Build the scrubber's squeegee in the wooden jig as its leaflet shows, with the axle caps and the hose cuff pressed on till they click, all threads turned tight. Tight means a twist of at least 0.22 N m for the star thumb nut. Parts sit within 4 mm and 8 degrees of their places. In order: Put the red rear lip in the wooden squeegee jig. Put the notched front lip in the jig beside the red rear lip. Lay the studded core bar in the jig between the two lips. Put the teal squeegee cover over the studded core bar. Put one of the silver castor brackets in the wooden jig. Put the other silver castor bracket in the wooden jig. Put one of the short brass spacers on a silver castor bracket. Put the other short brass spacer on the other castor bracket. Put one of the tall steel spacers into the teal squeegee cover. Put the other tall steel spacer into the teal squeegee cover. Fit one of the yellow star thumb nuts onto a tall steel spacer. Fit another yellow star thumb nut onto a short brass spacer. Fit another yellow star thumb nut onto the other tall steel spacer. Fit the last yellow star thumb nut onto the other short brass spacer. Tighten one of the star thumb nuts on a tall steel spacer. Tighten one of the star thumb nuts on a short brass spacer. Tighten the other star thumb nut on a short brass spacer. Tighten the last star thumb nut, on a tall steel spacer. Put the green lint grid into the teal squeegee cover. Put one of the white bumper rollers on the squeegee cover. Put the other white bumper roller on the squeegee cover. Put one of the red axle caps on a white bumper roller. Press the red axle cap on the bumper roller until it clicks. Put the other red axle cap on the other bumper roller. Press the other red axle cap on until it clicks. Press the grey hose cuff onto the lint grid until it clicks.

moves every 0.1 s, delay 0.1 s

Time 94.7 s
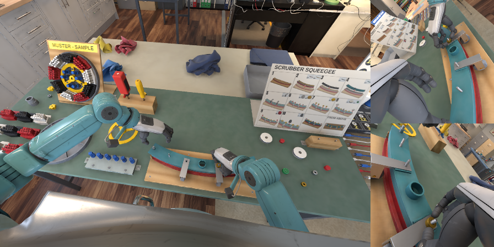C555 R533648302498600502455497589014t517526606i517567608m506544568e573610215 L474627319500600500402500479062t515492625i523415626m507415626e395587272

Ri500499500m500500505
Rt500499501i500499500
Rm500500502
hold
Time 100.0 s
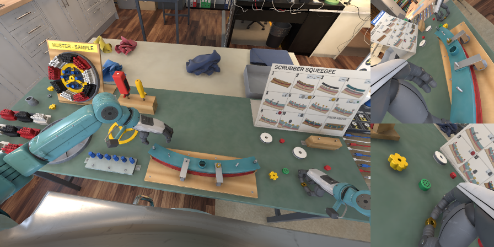C555 R620663288500600500488500599005t518532606i518560608m506544567e606591199 L474627319500600500402500479062t515492625i523415626m507415626e395587272

R486459502
R475457504 L500500500
R464463506500496500500
R455473507500493501500
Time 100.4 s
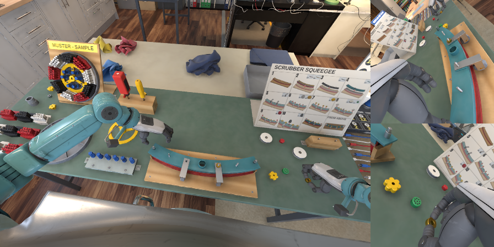C555 R613646289501600500487500599005t518532606i518560608m506544568e607588195 L474627319500600500402500479062t515492625i523415626m507415626e395587272

R449483508499492501500t499501499
R446491509499492500500i501496498m500500499
R445496509500492500500t500502499m500500498
R445498509500492501500t500502499e482520514
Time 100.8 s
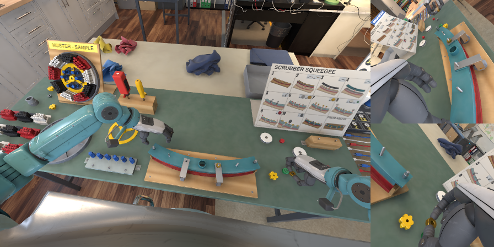C555 R591639292501600500476501597005t517532606i518560608m506544567e604593199 L474627319500600500402500479062t515492625i523415626m507415626e395587272

R444499509500493501500m500500498
R444499509500493500500t500501499
R445499509500493500500i500497498m500501500
R445499509500493501500i500496498m500500501
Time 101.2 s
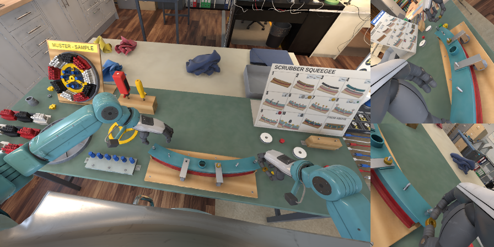C555 R567639296501600500466501594005t517532606i519560608m507544565e594602207 L474627319500600500402500479062t515492625i523415626m507415626e395587272

R445500509500493501500
R445500509500492500500m500500499
R445499509500493500500e467515522
R445499509500493501500e465513521
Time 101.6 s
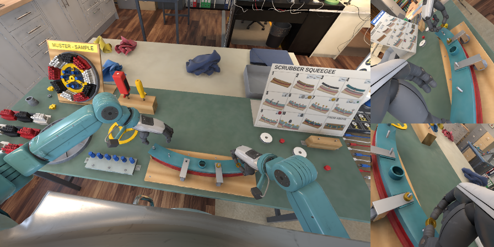C555 R544639300501600500456501590005t517532606i518560608m507544565e581609217 L474627319500600500402500479062t515492625i523415626m507415626e395587272

R444499508500493501500t500500499i501497499m500500501e468509523
R444499508500493501500m500500502e481504529
R445499509501493500500m500500503e491500537
R447499509501493500500i500498499e495497542
